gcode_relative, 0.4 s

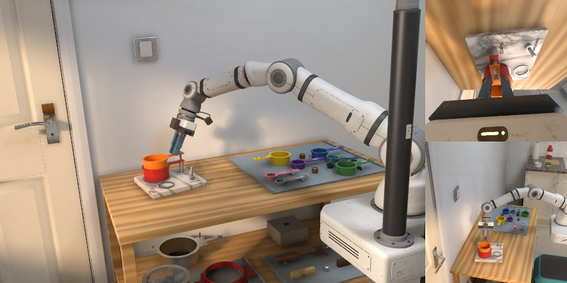R 656 483 109, -6 44 -89, -99 -13 0, 19. Base. Camera -833 854 571, 91 -32 -27, -34 -94 -6

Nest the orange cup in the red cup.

G91 G1 X-0.3 Y0.2 Z-21.2 A0.0 B0.0 C0.0 S11.2
